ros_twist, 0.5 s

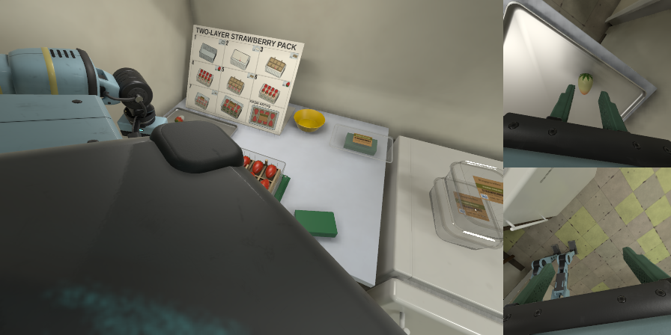R 330 -373 200, 0 0 -100, 0 -100 0, 110. L 159 606 65, -9 9 -99, -75 65 13, 39. Base. Head 53 50. Camera 124 62 527, 39 52 -76, 80 -60 0

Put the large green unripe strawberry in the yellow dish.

right_twist: {linear: {x: 0.000, y: 0.000, z: 0.000}, angular: {x: 0.00, y: 0.00, z: 0.00}}
right_gripper: {position: 0.110}
left_twist: {linear: {x: -0.004, y: 0.000, z: -0.039}, angular: {x: 0.00, y: 0.00, z: 0.19}}
left_gripper: {position: 0.036}
cmd_vel: {linear: {x: 0.000, y: 0.000}, angular: {z: 0.000}}
head: {pan: 0.00, tilt: 0.00}
